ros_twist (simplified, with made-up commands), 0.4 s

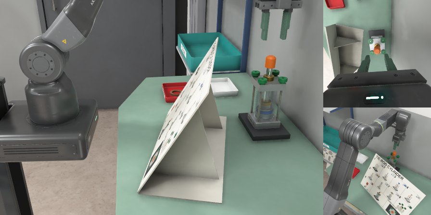R 694 -24 290, 0 0 -100, 100 7 0, 42. Base. Camera 373 -956 531, 1 90 -44, 100 -2 -2

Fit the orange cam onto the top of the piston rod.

twist: {linear: {x: 0.001, y: 0.001, z: 0.003}, angular: {x: 0.00, y: 0.00, z: 0.00}}
gripper: {position: 0.042}
cmd_vel: {linear: {x: 0.000, y: 0.000}, angular: {z: 0.000}}
